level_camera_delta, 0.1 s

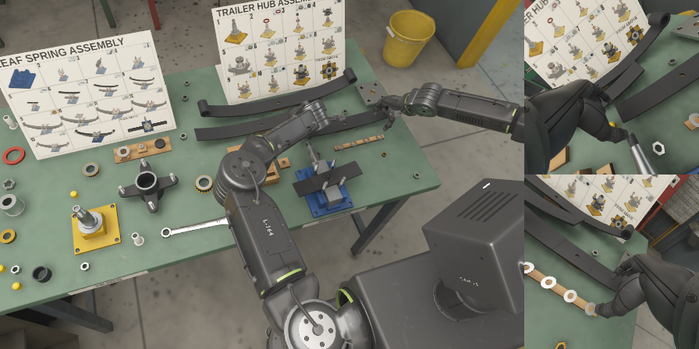R 396 924 709, -12 99 -11, -31 7 95, 35, tips 13 7 105, 13 71 105, 6 37 62, -8 34 55, -18 33 50. L 158 914 665, 15 99 0, 30 -5 -95, 34, tips 13 -7 105, 13 -71 106, 5 -37 62, -8 -34 56, -18 -33 50. Base. Camera 988, 3 88 48, 100 -3 0

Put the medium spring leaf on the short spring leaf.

R524506545506501502501t500500500i500500500m500500500r500500500l500500501 L502517520505499502499t500500500i500500500m500500500r500500500l500500500 B500500500
